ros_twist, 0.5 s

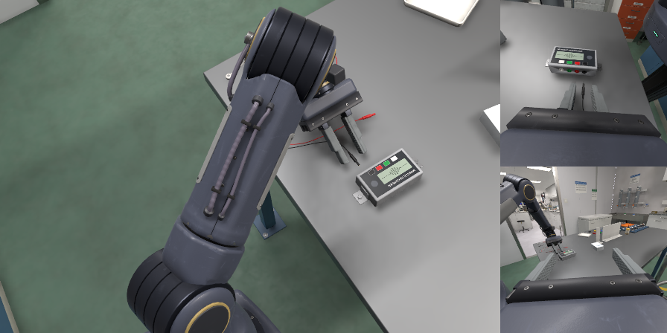R 385 -59 216, 48 87 -7, 88 -48 5, 110. L 416 371 16, 9 -82 -57, -99 -11 0, 28. Camera 149 -9 883, 9 45 -89, 91 -41 -11

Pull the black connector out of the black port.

right_twist: {linear: {x: 0.000, y: 0.000, z: 0.000}, angular: {x: 0.00, y: 0.00, z: 0.00}}
right_gripper: {position: 0.110}
left_twist: {linear: {x: -0.004, y: 0.039, z: 0.105}, angular: {x: 0.00, y: 0.00, z: 0.00}}
left_gripper: {position: 0.028}
